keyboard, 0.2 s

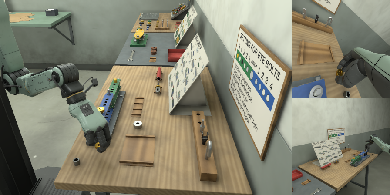R -173 560 642, 1 100 -1, 67 -1 -74, 22, tips 19 35 149, 30 76 150, 8 77 150, -13 51 68. Base. Camera 626, -1 50 86, 100 1 0

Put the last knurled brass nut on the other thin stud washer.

> a6 r32 w29 q7 x15 ring -1 1 -1
